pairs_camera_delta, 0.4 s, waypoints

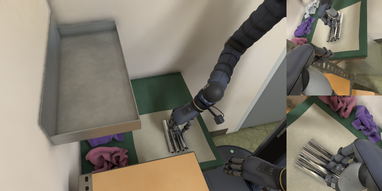R 155 146 897, 1 66 75, -97 17 -14, 13, tips 15 34 124, 21 61 125, 5 62 125, -13 60 122, -28 59 109. L 323 254 667, 0 65 76, 69 55 -47, 96, tips 15 12 123, 21 -106 124, 4 -106 125, -13 -107 122, -28 -104 102. Camera 818, -1 -64 -76

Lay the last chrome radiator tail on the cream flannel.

R: position x=+0 y=+0 z=+0 grip=+5 thumb thumb_x=+0 thumb_y=-3 thumb_z=+0 index index_x=+0 index_y=+3 index_z=+0 middle middle_x=+0 middle_y=+3 middle_z=+0 ring ring_x=+0 ring_y=+3 ring_z=+0 little little_x=+0 little_y=+3 little_z=+0 | L: position x=+0 y=+0 z=+0
